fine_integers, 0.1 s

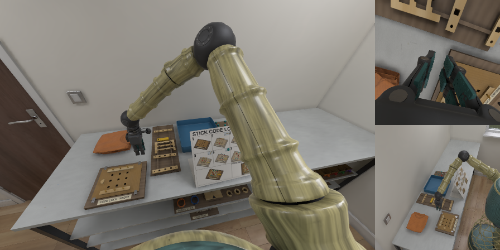R 706 114 928, 1 1 -100, -100 7 0, 21. Base. Camera 134 -23 1500, 77 -21 -60, -27 -96 0
70642,11407,92759,-21355,22887,68,2129,0,0,0

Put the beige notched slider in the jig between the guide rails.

73109,6355,92636,-21472,22887,-17,2129,2,0,-2
